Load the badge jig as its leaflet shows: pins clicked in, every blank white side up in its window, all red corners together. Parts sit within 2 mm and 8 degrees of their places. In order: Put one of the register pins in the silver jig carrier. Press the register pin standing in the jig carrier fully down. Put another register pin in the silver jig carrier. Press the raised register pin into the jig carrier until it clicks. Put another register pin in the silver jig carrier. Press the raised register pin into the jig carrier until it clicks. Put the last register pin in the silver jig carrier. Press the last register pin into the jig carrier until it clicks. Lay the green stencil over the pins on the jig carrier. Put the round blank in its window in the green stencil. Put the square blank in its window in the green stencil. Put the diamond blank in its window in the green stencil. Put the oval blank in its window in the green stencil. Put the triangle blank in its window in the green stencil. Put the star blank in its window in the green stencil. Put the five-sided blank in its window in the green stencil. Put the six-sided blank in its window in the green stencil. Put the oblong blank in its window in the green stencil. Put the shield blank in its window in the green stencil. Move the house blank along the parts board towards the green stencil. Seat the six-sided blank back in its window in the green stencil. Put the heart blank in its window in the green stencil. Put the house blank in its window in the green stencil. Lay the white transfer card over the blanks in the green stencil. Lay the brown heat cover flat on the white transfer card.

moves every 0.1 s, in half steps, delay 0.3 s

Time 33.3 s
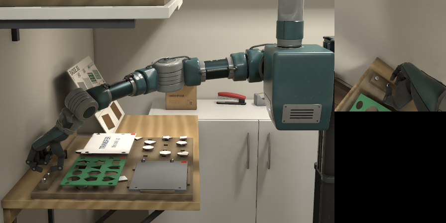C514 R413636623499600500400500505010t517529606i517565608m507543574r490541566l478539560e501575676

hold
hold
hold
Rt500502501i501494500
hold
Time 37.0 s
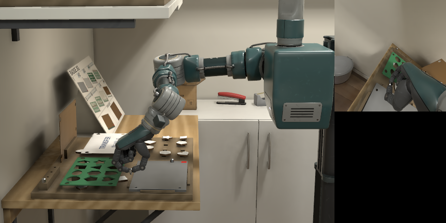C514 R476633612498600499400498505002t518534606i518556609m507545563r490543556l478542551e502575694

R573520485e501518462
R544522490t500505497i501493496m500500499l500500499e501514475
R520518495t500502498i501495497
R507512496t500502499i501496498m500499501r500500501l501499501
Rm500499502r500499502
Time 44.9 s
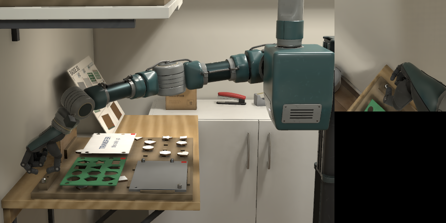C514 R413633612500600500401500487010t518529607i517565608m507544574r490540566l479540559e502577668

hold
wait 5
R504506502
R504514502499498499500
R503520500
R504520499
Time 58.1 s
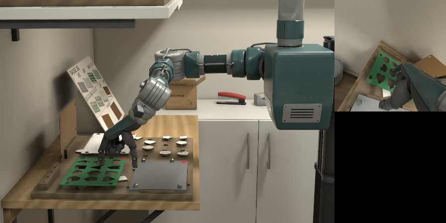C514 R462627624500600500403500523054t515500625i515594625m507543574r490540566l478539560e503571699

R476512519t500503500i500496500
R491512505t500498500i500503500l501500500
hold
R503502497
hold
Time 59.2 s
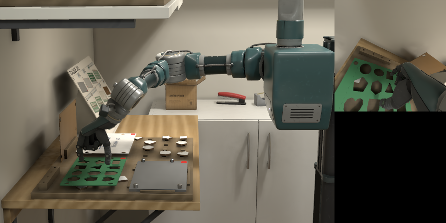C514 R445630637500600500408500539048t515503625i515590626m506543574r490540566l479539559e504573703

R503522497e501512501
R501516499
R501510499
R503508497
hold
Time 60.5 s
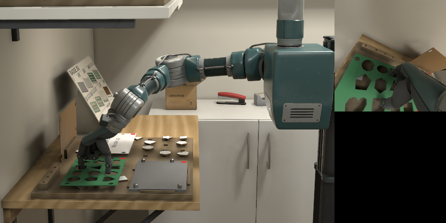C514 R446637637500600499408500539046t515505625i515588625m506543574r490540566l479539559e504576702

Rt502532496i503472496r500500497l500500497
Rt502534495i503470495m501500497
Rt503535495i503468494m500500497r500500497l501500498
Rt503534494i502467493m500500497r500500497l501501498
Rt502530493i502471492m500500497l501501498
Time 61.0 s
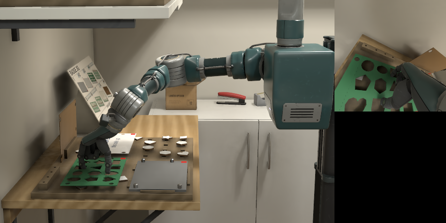C514 R446637637500600499408501539042t514507624i515584625m507543571r490540564l479539557e504576702

Rt503531493i503470492m500500497r500500497l500500498
Ri504469492m500500497l500500498
R503508500t503527494i504473494m500500497r500501497l500500498
R501506499t502525495i503476495m500500497l500501498
R503500497t501523496i502478496m500501498
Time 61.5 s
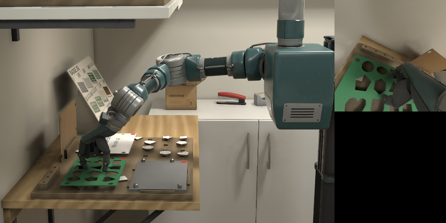C514 R445635637500600499408500539032t515514625i515578625m507543567r490540560l479540554e504576702

R503492497t501521496i502480496m500501498r499501498l500501499
R507480499i501481496m500501499l500501499
R516470499t500519497m500501499r499501499
R530470500i501482497r500502499
R548476500t500518497
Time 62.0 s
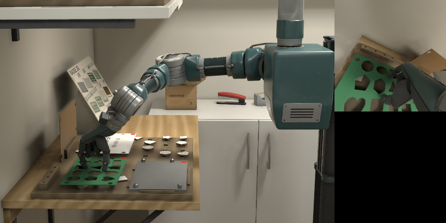C514 R445635637500600499408500539032t516514625i516578626m507544563r490541557l479541552e504575702

R565484501500498500500e506488522
R581492503
R589498503500496500500t500517497i502483497
R592500503
R588498502501498499500
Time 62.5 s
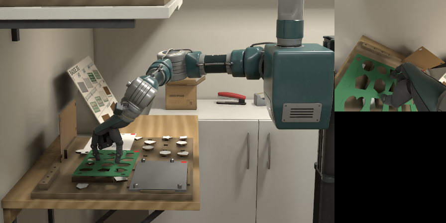C514 R457629637499600499408500538033t516514625i515578626m507545563r490543556l478542551e505572706

R578498500501498499500e504502510
R561500499e502500509
R541500501499498499500e504502507
R524500500e503500506
hold
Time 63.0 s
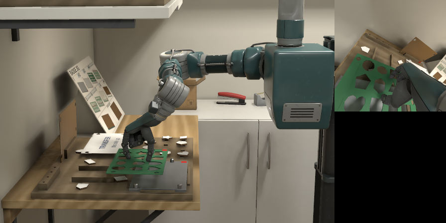C514 R479629638499600499407500536033t517514625i514578626m507545563r490543556l478542551e507573712

R503498497501500499500
hold
hold
hold
R512502495
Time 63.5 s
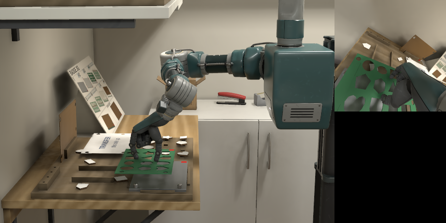C514 R483629639500600498407501536033t517514625i514578626m507545563r490543556l478542551e507573713

R522506488
R535512482503498500500
R541514479506498500500e489496472
R538516482e489482472
R526514487e493486480
R516514494
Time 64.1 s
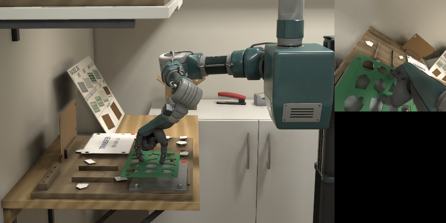C514 R488631637500600500406500535033t517513625i515578626m507545563r490543556l478542551e506575710

R506512497
R501512499
R501512499
R503510497
R502508496
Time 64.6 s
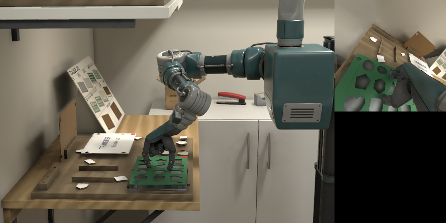C514 R493635635500600501406500535033t517513625i515578626m507545563r490543556l478542551e505573706

R502506496
R501504499
hold
hold
hold
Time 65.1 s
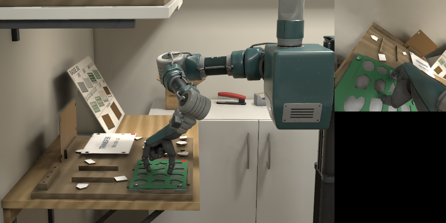C514 R493638634500600501406500535033t517513625i514578626m507545563r490543556l478542551e505575705

Rt499515498i502485498m500500501r500500501
Rt499508499i501493499m500499505r500499502l500499501
Rt498500500i500502500m500499509r500499505l501498506
Rt498497500i500505500m500501508r500498506l501498505
Rt498496500i500505500m500500506r500499504l500499504
Ri501505500m500499504r500500502
Rt498496500r500500502l500500502
Ri500501500
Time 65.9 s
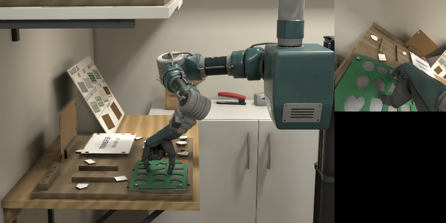C514 R493637635500600501406500535034t517513625i515580625m507544570r490542560l479540555e505575705

Ri500499500r500500502
R503500497t498499500r500500502l500500502
R503496497r500499502
R503492497t500506500i500495500m500500499r500499501l501500500
R501482499t501511499i501491499m500500497r500500497l501500497
R501468499t502513499i501489499r500500497e499468501
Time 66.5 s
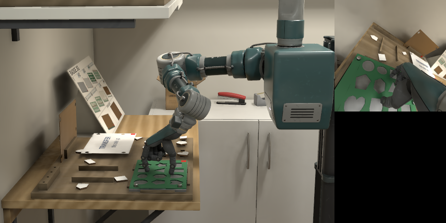C514 R493637635500600501406500535040t515509625i515584625m507543574r490541565l478539559e505575706

R501462499t500497500i499504500m500500501r500500501l500500501e494456500
R503468497r500500502l500500502e497460497
R502480496e500474500
R501490499i500503500r500500501l500500501e497486500
R501496499
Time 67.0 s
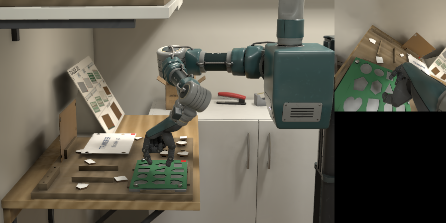C514 R493631635500600501406500535029t515517624i515578625m507543573r490540564l479539558e505570705

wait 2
Rt500499500i500501500
Rt500494501i500507501
Rt500487500i500515500
Rt500481499i500518499
Rt501483498i501515498
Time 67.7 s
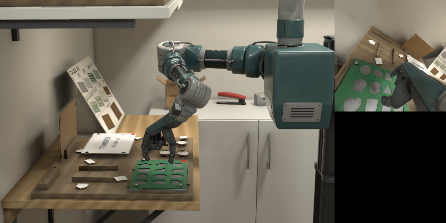C514 R493629635500600501406500535038t515510625i515583625m507543574r490540566l479539559e504566705

hold
Rt500496499
hold
hold
R499500511500496500500t500505501i499495501
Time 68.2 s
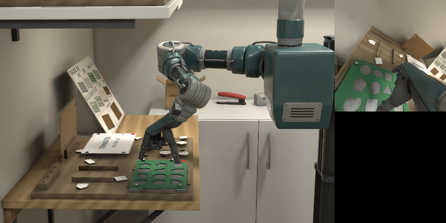C514 R493629635500600501406500535070t515489623i516604624m507543574r490540566l479539559e504566705

R497500527500488500500t500510501i499489501
R494502554500478500500t500511501i500488501
R489502577500470500500t500511499i500492499
R486504598500462500500t500511494i500492491e579484639
R484504611500456500500t500512487i500490485e607486646
R485504615500454500500t501512484i501489483e629494640
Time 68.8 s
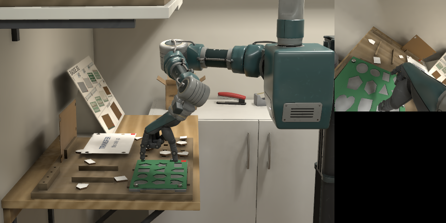C514 R492629640500600501404500527056t515497624i515593626m507543574r490540566l479539559e508565714

R484502617499454501500t501510487i501492489e644498624
R484502617499454501500t499506497i500496499m500500499e646498600
R483504615500454500500t499501498i500500499m500501500e636502577
R483506607500456500500t500501499i500499499
R485510594499460501500
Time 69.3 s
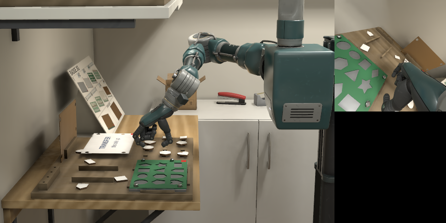C514 R487630670500600501401500488030t516515609i516577608m507543574r490540566l479539559e536562750

R489516572499470501500
R493518549500480503500
R497518524501490501500
R501514507
R501506499501498499500
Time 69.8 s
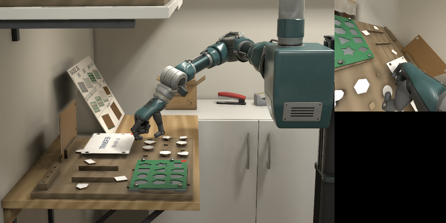C514 R483633697500600499412499453026t516518607i516575607m507544574r490540566l479539559e563564762

hold
hold
hold
hold
R503508494500504500500
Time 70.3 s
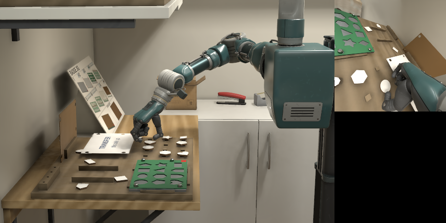C514 R482636700500600500414500449026t516518607i516575607m507544574r490540566l479539559e564565763

R503518494500506500500
R503524494500506500500
R502524496
R501518499
R501512499
hold
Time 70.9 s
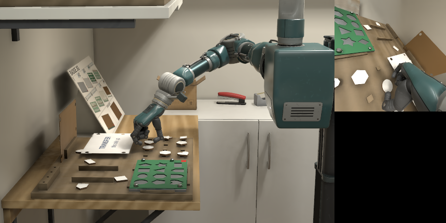C514 R482639700500600500412500452026t516518607i516575607m507544574r490540566l479539559e563565763

hold
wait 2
Rt500503500i500497500
Rt501505500i501495500
hold
Ri501496500
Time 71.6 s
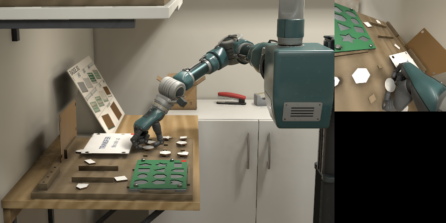C514 R482642700500600500412500452026t516518607i516575607m507544574r490540566l479539559e562566762

Rt500497500i500499500
Rt499500499i500498499m500499499r500500499l500500499
Rt499501499i500497499m500500497r500500497l500500498
Rt500504499i500495499l501500497
Rm500500497r500500497
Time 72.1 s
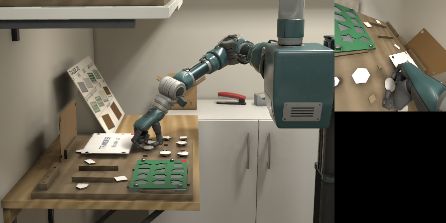C514 R482642700500600500412500452021t517522607i517571608m507544574r490540566l479539559e562566762

Rt501504499i501495499m500500497r500500497l501501498
Rt501505499m500500497l500500498
Ri501494498m500500497r500500497l500500498
R501496499t500506498i501493498m500500497r500500497l500500498
R502492496
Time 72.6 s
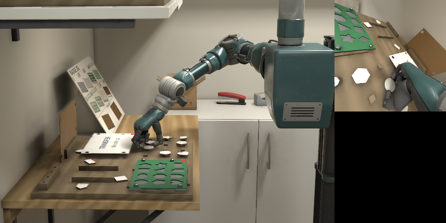C514 R482642700500600500412500452020t517522607i517570607m507544570r490540562l479539556e562566762

R502482490m500500497r500501498l500501498
R501472480
R501468456500498500500e481486493
R499472431500496500500m500501498r499501498l500501498e458484486
R498482399500494500500e431488474
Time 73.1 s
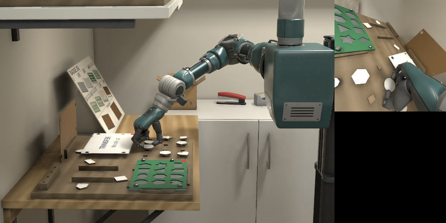C514 R482640699500600500412500452020t517522607i517570608m507544566r491540558l479540553e562566762

R498492378500494500500e407488460
R499498367500494500500e394494442
R497498362501492501500
R499500364501492501500
R499496364499492501500e403504413
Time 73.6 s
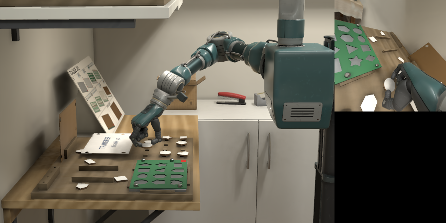C514 R482635679500600500414500449020t517522607i517570608m507545563r490542556l478541551e547562756

R499498364499492501500e410506406
R497500365500494500500e416506395
R498504375500494500500
R497506389499494501500
R501512418499496501500
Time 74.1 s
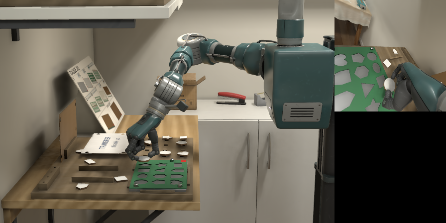C514 R480635643499600500418500443020t517522607i517570608m507545563r490542556l478541551e520563734

R501516445499496501500
R501516472
R500512492e496504490
R501506499
hold
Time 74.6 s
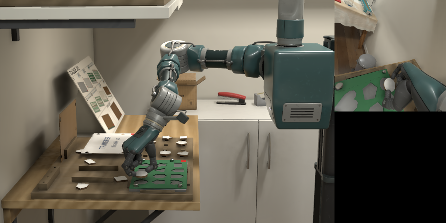C514 R480637618500600500421500439020t517522607i517570608m507545563r490542556l478541551e507567713

hold
hold
R501500499
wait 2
R503502497499496499500
R503506497496492496500
R501508499496492496500
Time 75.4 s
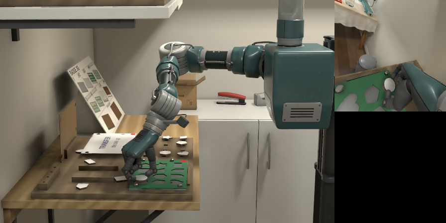C514 R479639617499600500421499439020t517522607i517570608m507545563r490542556l478541551e507568711

R500508500497494497500
R501506499499496499500
R501504499
R503504497
R503504497
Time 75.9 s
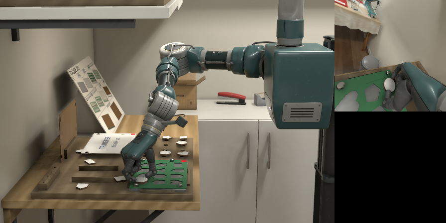C514 R479641617502600497424500435020t517522607i517570608m507545563r490542556l478541551e507569713

hold
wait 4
Rt499503499i500496499r500501500
Rt500499500i500499500r500500499
Ri500501500r500499500
Rt500498500i500502500r500499500
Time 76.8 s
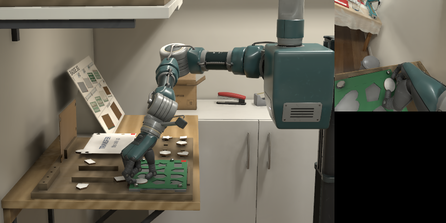C514 R479641617503600497425500434020t517522607i517570608m507545563r490542556l478541551e507569713

Rt500497500i500503500
Rt500497500i500504500r500501500
Rt499497500i500504500
Ri499504500
hold
R501498499
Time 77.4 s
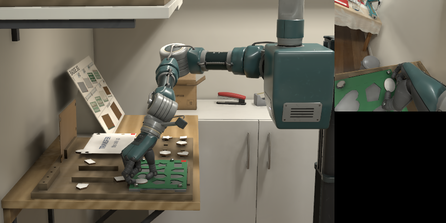C514 R480642617503600497425500434024t517519607i517572608m507545563r490541556l478541551e507569713

R501494499
R501488499t501501500m500500501r500500501l500500501
R500482500500494500500i500499500m500499505r500500503
R496478501500484500500t500501500m500498507r500499503l501498505
R490478507501470501500m500498508r500498507l500499503
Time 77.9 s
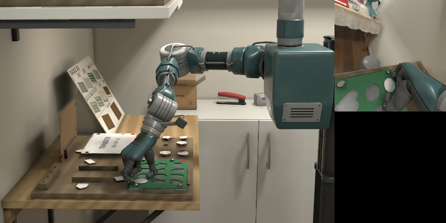C514 R479641617503600497425500434028t516517607i516576608m507545563r490542556l478541551e507569713

R482482513501456501500m500500506r500500504l501498506
R478486517501446501500r500500503
R477488516501444501500m500501502r500500502l501499504
R477492513501444501500r500499503
R478494514500440503500r500500502
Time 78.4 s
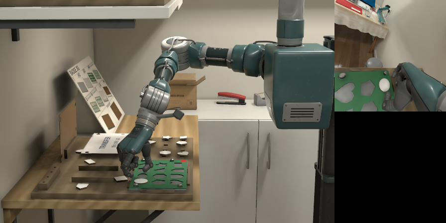C514 R477636619503600498440500420025t516518607i516575608m507543572r490540562l478540555e508563715

R476494519500434503500r500500502e499574499
R475496520500432503500e495568486
R476500519499434501500e490546471
R481504512499444501500
R487512506500458503500
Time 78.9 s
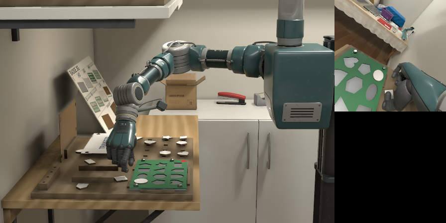C514 R470634624501600500490501401026t516518607i516575608m507544574r490540565l479539559e509569717

R493516504500476503500
R497514503501490501500
R501510501
hold
hold
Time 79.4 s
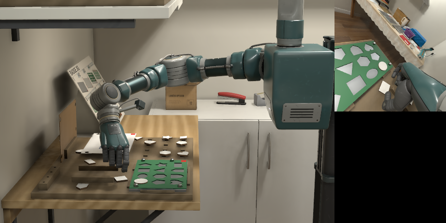C514 R465636627499600499533500406026t516518607i516575608m507544574r490540566l479539559e507578710

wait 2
R503508497t500501500
R500518497t500503499i500497499r500500499
R500524497t500502500i500498500r499500500
R500524497t500503499i500497499
R503518497t501500500i500500501r500500501
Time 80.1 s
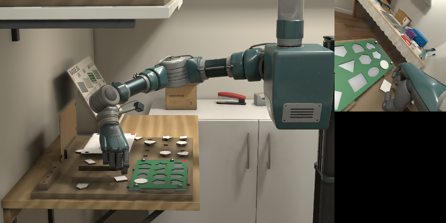C514 R465638627499600500534500406026t516519607i516575608m507544574r490540566l479539559e506579709

R503512497t500501500i500498500r501500500
Rt500499500i500501500
Ri500501500
hold
Rr499500500
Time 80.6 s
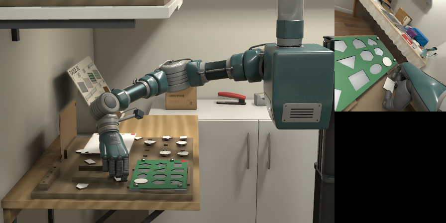C514 R465643627499600500534500406022t517521606i517572608m507544574r490540566l479539559e507582708

Rt500503500i500497500
Rt501505500i501495500
hold
Ri501495500
Rt500502500i500497500
Rt500498500i500499500
Rt500501499i500497499m500500499r500500498l500501499
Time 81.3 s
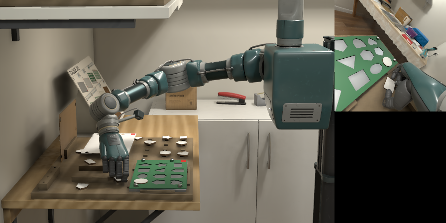C514 R465644627499600500534500406017t517525606i517569607m507544574r490540566l479539559e507582708

Rt500504498i501495497m500500497r500500497l501500497
Ri501495498
Rt500506499i501493498m500500497r500500497l501500497
Rm500500497r500500497
Rt500506498m500500497l500500498
Rm500500497r500500497l500500498
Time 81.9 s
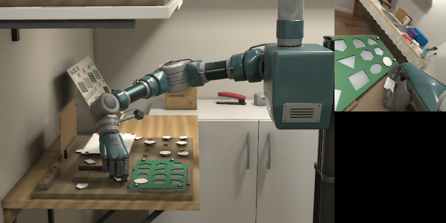C514 R465644627499600500534500406016t517525606i517568607m507544571r490540563l479539557e507582708

hold
R501498499m500500497r500501497l500501498
R501494499
R501486499
R504478499m500501498r500501498l500501499
R504472499e500480506
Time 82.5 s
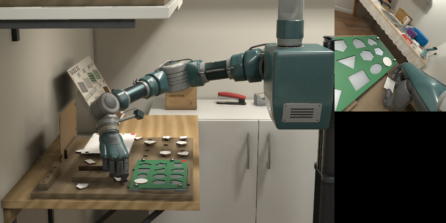C514 R465643627499600500534500406016t517525607i517568608m507544567r490540559l479539553e507582708

R507470502500504500500
R519474515500514500500m500500499r500502499l500501499
R538480530500526500500
R556490547500536500500
R564500553500542500500
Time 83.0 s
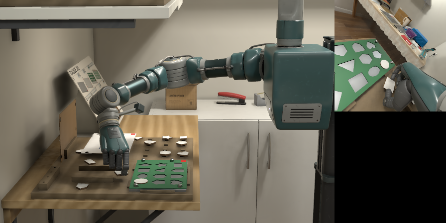C514 R465638628499600500533500406016t517525607i517568608m507545564r490541556l478541552e507578710

R556510544500538500500
R541514530500528500500e536486551
R521516514499514499500
R508514503
R503508497501500499500
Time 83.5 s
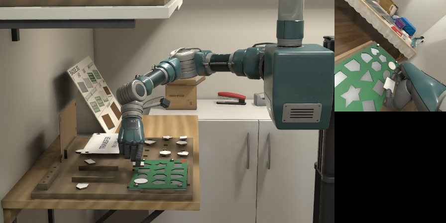C514 R478636639499600500502500400016t517525607i517568608m507545563r490543556l478542551e517574730

hold
hold
hold
hold
R503502500500502500500
